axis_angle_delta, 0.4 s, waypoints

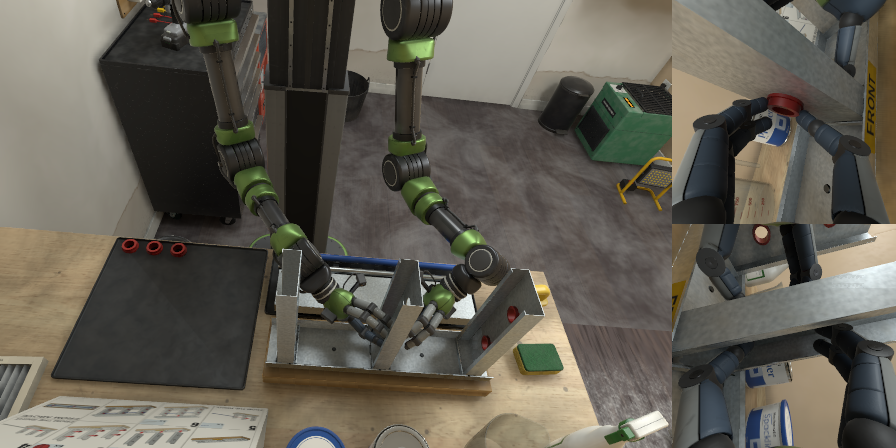R 640 172 1033, 65 76 3, 7 -10 99, 66, tips 0 -42 146, 12 41 147, -12 41 147. L 638 215 1022, 65 -73 -23, -46 -14 -87, 27, tips 0 22 146, 12 -25 147, -12 -20 146. Base. Camera 984 -19 1801, -64 10 -76, 4 99 10

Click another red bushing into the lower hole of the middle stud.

right position: 0.0 0.0 0.0; gripper: 6.6; thumb: 0.0 0.0 0.0; index: 0.0 0.0 0.0; middle: 0.0 0.0 0.0
left position: -0.1 -0.1 0.0; gripper: 2.5; thumb: 0.0 0.1 0.0; index: 0.0 0.1 0.0; middle: 0.0 0.2 0.0
